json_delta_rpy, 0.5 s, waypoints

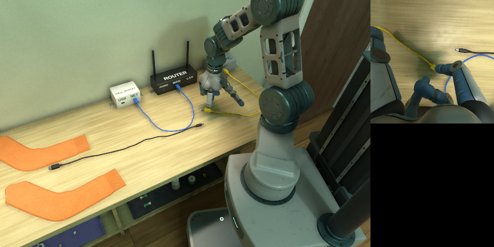R 130 -434 808, 0 0 -100, 93 -38 0, 84, tips 0 -126 135, 22 0 157, 0 -23 98, -22 0 157. Base. Camera 371 372 1551, -12 -68 -73, -99 14 2

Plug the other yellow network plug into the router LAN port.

{"arm": {"position": {"x": 4.1, "y": -0.3, "z": -20.6}, "rotation": {"roll": 0.0, "pitch": 0.0, "yaw": 3.4}, "index": {"index_x": 0.3, "index_y": 0.0, "index_z": -0.2}, "middle": {"middle_x": 0.0, "middle_y": 0.1, "middle_z": 0.0}, "ring": {"ring_x": -0.7, "ring_y": 0.0, "ring_z": 0.7}}}
